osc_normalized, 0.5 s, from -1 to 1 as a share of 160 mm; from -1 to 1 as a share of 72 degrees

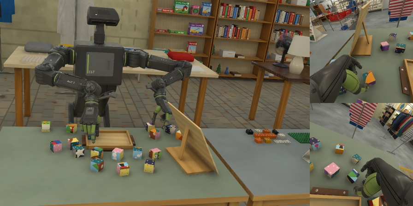R 669 -94 88, 8 16 -98, 93 -38 1, 33, tips 15 13 124, 15 80 125, 6 43 74, -9 40 66, -21 39 59. L 510 258 72, 21 -34 -92, -84 -54 1, 34, tips 15 -13 125, 15 -80 126, 6 -44 74, -10 -40 66, -21 -39 59. Base. Camera 2011 -310 742, -89 32 -33, 30 95 11

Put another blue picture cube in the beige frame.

[0.128, -0.006, -0.088, 0.020, -0.008, -0.200, 0.30, 0.000, 0.000, 0.000, 0.000, 0.000, 0.000, 0.000, 0.000, 0.000, 0.000, 0.000, 0.000, 0.000, 0.000, 0.000, 0.000, 0.000, 0.000, 0.000, 0.000, 0.000, 0.30, 0.000, 0.000, 0.000, 0.000, 0.000, 0.000, 0.000, 0.000, 0.000, 0.000, 0.000, 0.000, 0.000, 0.000, 0.000, 0.000, 0.000, 0.000]
